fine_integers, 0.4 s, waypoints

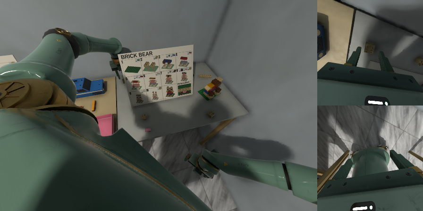R 322 -70 635, 0 0 -100, 0 -100 0, 110. L 451 640 812, 0 0 -100, 87 -49 0, 51. Base. Head 40 54. Camera 142 47 1313, 44 37 -81, 64 -77 0
32179,-6958,63515,-31404,7,49,11000,45091,63992,81150,27130,15821,4,5139,0,0,0,6993,9510

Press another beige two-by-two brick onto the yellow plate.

32184,-6958,63451,-31401,4,22,11000,44963,64145,79950,27132,15814,6,5139,-33,-6,11,6981,9513
